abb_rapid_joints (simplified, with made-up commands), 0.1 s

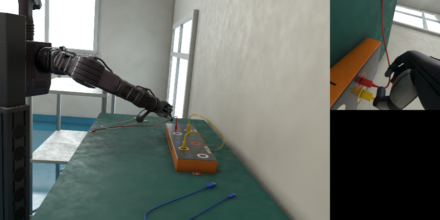R joints 89 130 -112 114 9 -9 5, 269 -598 87, 37 -78 -50, 91 42 0, 12, tips 14 22 91, 14 57 92, 5 36 62, -8 34 54, -18 33 48. Torso joints 584. Base. Camera -920 -979 376, 92 33 -20, 35 -93 9
MoveAbsJ [88.9,129.7,-112.0,113.7,8.6,-9.2,5.5], v10, fine, tool0;
g_MoveTo 12.4;
Set_thumb [14.5,21.9,90.6];
Set_index [14.4,57.4,91.6];
Set_middle [5.2,36.3,62.1];
Set_ring [-8.3,34.0,54.2];
Set_little [-18.0,32.7,47.8];
Set_torso [584.4];
Set_base [0.0,0.0,0.0];

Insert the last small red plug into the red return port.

MoveAbsJ [79.8,134.7,-106.5,123.1,10.8,-7.0,6.2], v400, fine, tool0;
g_MoveTo 12.7;
Set_thumb [14.6,21.6,90.9];
Set_index [14.5,57.4,91.6];
Set_middle [5.2,36.8,61.8];
Set_ring [-8.2,33.9,56.0];
Set_little [-18.0,32.7,48.9];
Set_base [-0.1,-0.2,0.0];
